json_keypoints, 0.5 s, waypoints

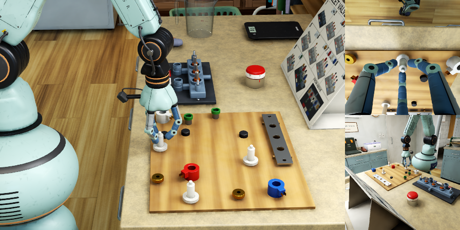R -31 -384 915, 0 -1 -100, 87 -49 1, 27, tips 0 -21 147, 19 11 147, -19 10 147. Base. Camera -1285 -414 1697, 87 0 -50, -1 -100 -2
{"arm": {"points": [-31.4, -382.4, 1035.4, -51.7, -372.0, 915.2, -10.5, -395.0, 915.5], "thumb": [0.0, -21.4, 147.0], "index": [19.1, 10.9, 147.0], "middle": [-18.7, 10.3, 147.1]}, "base": [0.0, 0.0, 0.000]}

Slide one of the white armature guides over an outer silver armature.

{"arm": {"points": [-31.4, -382.4, 1029.4, -39.8, -378.6, 909.3, -22.4, -388.4, 909.5], "thumb": [0.0, -10.2, 146.1], "index": [9.1, 5.6, 146.2], "middle": [-8.3, 4.9, 146.3]}}
